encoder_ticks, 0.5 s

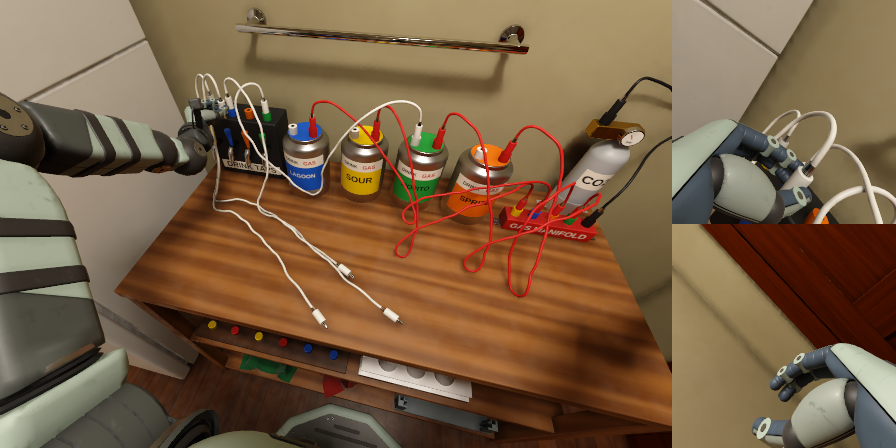R joints 144 21 -23 116 50 72 135, 496 -557 299, 98 -14 15, -16 -98 9, 26, tips 12 20 104, 20 59 105, 5 58 105, -8 34 55. L joints 137 33 -3 91 -6 43 61, 687 430 254, 95 -31 -10, -31 -95 0, 10, tips 12 -26 104, 21 -49 106, 6 -50 104, -8 -36 47. Torso joints 594. Base. Head 13 50. Camera 130 18 583, 62 15 -77, 23 -97 0
3690,2292,1782,3370,2621,2866,3586,26,12,20,104,20,59,105,5,58,105,-8,34,55,3612,2420,2014,3085,1979,2534,2741,10,12,-26,104,21,-49,106,6,-50,104,-8,-36,47,594,0,0,2048,2198,2617

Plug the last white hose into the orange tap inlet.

3690,2293,1783,3370,2621,2866,3586,26,12,20,104,20,59,105,5,58,105,-8,34,55,3598,2419,2017,3078,1970,2539,2741,0,16,-49,95,18,-36,101,5,-40,100,-8,-36,47,594,0,0,2048,2196,2617
